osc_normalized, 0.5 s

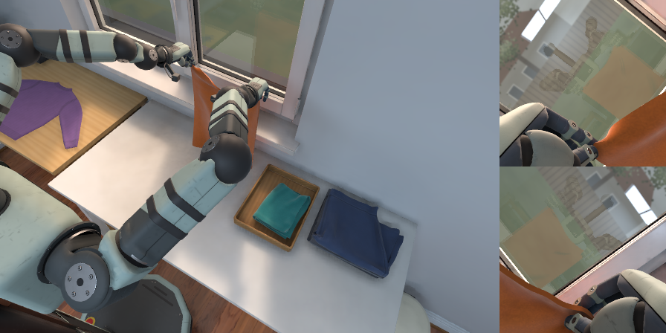R 728 -171 421, 47 0 -88, 88 5 47, 0, tips 15 38 102, 18 45 105, 7 44 104, -11 40 102. L 726 98 435, 47 1 -88, -88 4 -47, 0, tips 15 -42 101, 19 -50 107, 4 -32 99, -10 -39 102. Base. Camera 57 -481 1028, 55 25 -80, 50 -86 7

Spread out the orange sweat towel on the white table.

[0.000, 0.000, -0.002, 0.000, 0.000, 0.000, 1.00, 0.000, 0.000, 0.000, 0.000, 0.000, 0.000, 0.000, 0.000, 0.000, 0.000, 0.000, 0.000, 0.000, 0.000, 0.000, 0.000, 0.000, 0.000, 1.00, 0.000, 0.000, 0.000, 0.000, 0.000, 0.000, 0.000, 0.000, 0.000, 0.000, 0.000, 0.000, 0.000, 0.000, 0.000]
